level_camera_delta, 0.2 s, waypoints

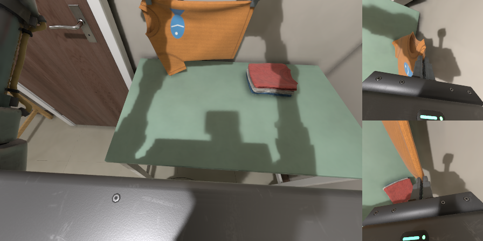R 268 204 633, 2 89 46, 5 -46 89, 4. L -122 204 654, 2 89 46, 5 -46 89, 4. Base. Camera 530, 0 86 51, 100 0 0

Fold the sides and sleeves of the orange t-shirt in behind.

R501486510502500500502 L501486510501500500496
